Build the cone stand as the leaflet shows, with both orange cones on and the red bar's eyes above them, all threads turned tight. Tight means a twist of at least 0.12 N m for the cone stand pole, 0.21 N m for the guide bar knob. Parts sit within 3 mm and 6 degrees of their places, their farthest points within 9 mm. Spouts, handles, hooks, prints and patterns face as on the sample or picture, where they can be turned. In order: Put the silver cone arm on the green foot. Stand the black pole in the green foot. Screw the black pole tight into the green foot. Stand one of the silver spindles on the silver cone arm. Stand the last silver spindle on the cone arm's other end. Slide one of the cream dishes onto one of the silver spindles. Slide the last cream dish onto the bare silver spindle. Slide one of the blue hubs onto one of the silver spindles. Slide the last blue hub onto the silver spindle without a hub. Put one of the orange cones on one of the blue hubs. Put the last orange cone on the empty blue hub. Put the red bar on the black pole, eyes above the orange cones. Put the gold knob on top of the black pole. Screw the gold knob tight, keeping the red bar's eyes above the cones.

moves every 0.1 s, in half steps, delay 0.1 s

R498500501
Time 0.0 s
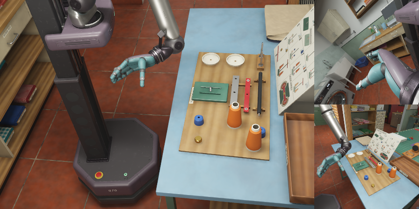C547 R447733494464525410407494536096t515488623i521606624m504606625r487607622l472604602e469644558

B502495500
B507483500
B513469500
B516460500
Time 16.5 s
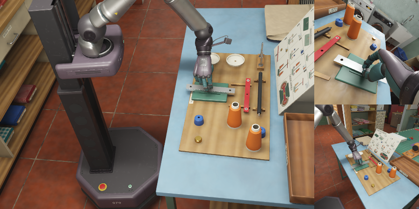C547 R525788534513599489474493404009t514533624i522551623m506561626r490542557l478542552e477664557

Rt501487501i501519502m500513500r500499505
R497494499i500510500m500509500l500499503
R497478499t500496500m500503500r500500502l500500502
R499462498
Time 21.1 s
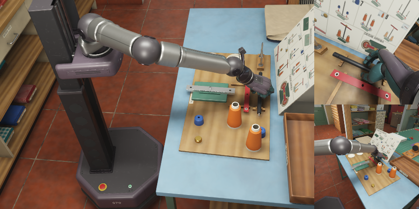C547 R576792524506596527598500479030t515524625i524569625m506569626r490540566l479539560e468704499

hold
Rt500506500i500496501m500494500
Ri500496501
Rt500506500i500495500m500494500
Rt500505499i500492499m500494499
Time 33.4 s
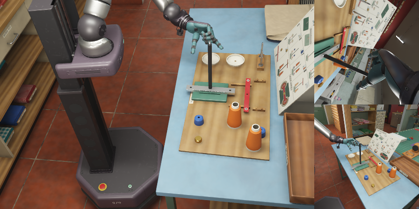C547 R524748548510529405599500510072t515488623i515605624m506543575r490540566l478539560e442663622

R499490498504494502500t500516501i500489501e458560561
R500478496509482511500
R496468490515472521500t500514501i500487501
R493462488521466530500t500512500i500487500
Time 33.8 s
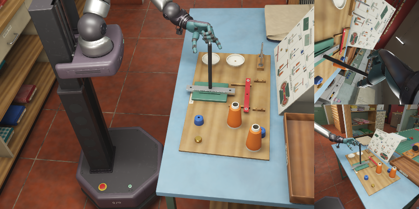C547 R525747548513531406599502514055t515500624i515596625m506543575r490540566l478539560e435672632

R490458487526460534500t500514500i500487500e476348359
R493454488528456537500t500513500i500488500e467340321
R493452488528454537500t500511500i500488500e458358300
R494452490524456535500t500509500i500488500
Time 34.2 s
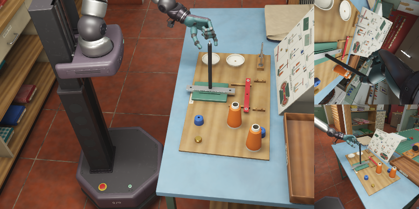C547 R524741547525546415592516536033t515515624i515581625m506543575r490540566l478539560e431650613

R494456490522458531500t500504500i500493500
R496458490521462530500t500503499i500495499m500500499r500500499l501500499
R498460489519466526500t500503500i499497500r501500500l501500500
R498460489516470523500t500504499i500495499r500500499l500500499
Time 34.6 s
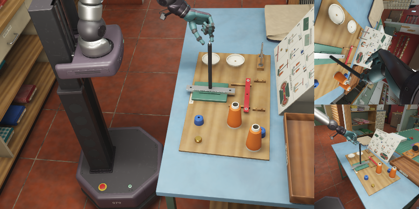C547 R524735547533563430576527560020t515522624i515570625m506543574r490540566l479539560e424634582

R497462492517472520500t501511498i501489498m500500497r500500497l500500498
R497462492519470523500t500502500i500498500m500500501r499500500l500499500
R499456491523462530500t501507499i501494499m500500499r500500499l500500499
R501450490527454535500t499495501i499506501m500500502r500500502l500500501
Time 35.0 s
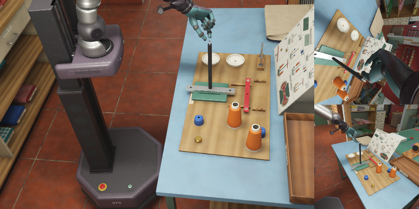C547 R524728545535575444558530576009t515529623i516563624m507543573r490540565l479539559e421632567

R503446489531448539500t500496501
R502448485533448541500
R503458475532448544500
R504472465531448542500
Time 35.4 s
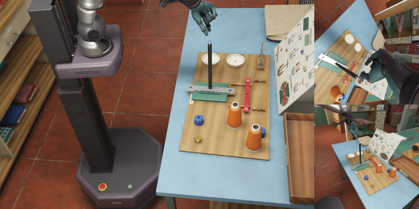C547 R524720545529590468527525593015t515526624i515568625m507543574r490540566l478539559e432634566

R505484455531448542500
R506494449528452541500
R505500452526456538500
R502508458522464531500
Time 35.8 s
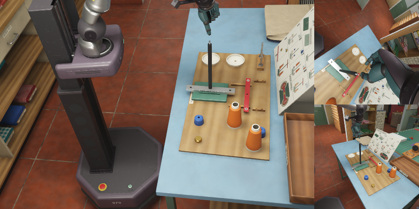C547 R525718540515598488497513599016t515525624i515568625m507543574r490540566l478539559e449640562

R501526471516474523500
R498536482509484515500
hold
R498514497
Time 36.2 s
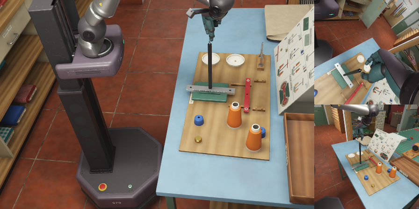C547 R525721534502600500478500598016t515525624i515568625m507543574r490540566l478539559e462649554

hold
hold
hold
R498520501t500503499
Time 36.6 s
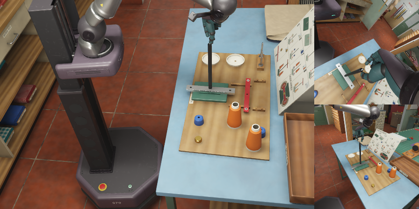C547 R525723534500600500477500597016t515525624i515568625m507543574r490540566l478539559e464651554

R499540503t501509498i501494499m500500499r500500499l501500499
R499550503t500504499i500499500m499500500r499500500l501500500
R499546503500502500500t500508498i501493498m500500498r500500498l500500499
R498530501t499496501i499503501m500500501r500500501l500500501
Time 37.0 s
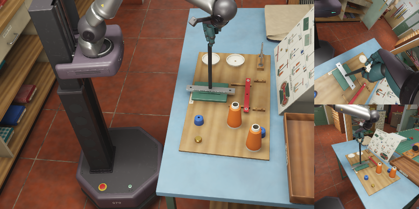C547 R525729534500600500477500597009t516531623i516565625m506543574r490540565l479539559e465652554

R497516499t500502500i500496500m500500499r501500500l500501500
Rt501509498i501491498m500500497r500501498l501501498
Rt500497501i500501501m500500501r500500501l500500501
Ri499505501r500500501l500499501
